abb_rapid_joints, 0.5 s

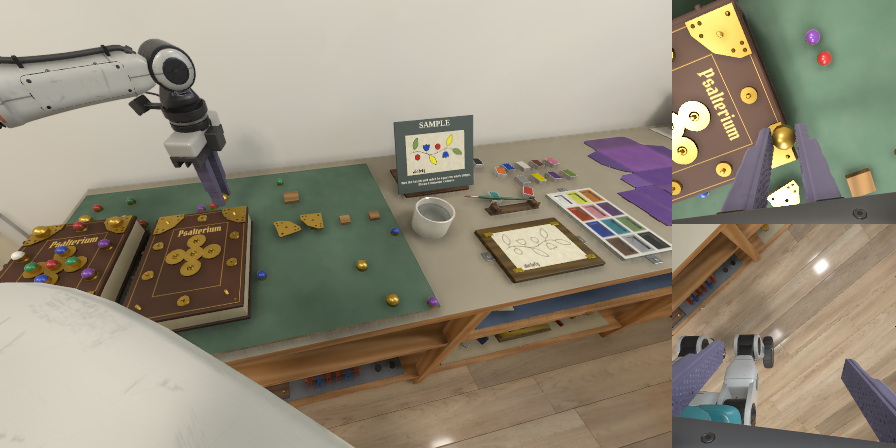R joints 152 67 -116 118 -55 107 -119, 311 -309 295, 0 0 -100, -17 -98 0, 128. L joints 123 77 -123 97 96 -89 134, 422 472 110, 1 2 -100, 90 44 2, 25. Torso joints 331. Base. Head 27 46. Camera 142 37 481, 62 32 -72, 46 -89 0
T_ROB_R: MoveAbsJ [152.3,67.2,-116.2,118.4,-54.6,107.4,-118.7], vmax, fine, tool0;
T_ROB_R: g_MoveTo 128.0;
T_ROB_L: MoveAbsJ [123.1,77.2,-122.8,97.1,95.6,-88.6,133.8], vmax, fine, tool0;
T_ROB_L: g_MoveTo 24.6;
Set_torso [330.9];
Set_base [0.0,0.0,0.0];
Set_head [27.1,46.0];

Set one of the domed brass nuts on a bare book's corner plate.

T_ROB_R: MoveAbsJ [152.4,67.2,-116.2,118.3,-54.5,107.5,-118.7], vmax, fine, tool0;
T_ROB_L: MoveAbsJ [121.7,76.3,-123.0,101.9,96.3,-86.5,152.2], vmax, fine, tool0;
T_ROB_L: g_MoveTo 0.4;
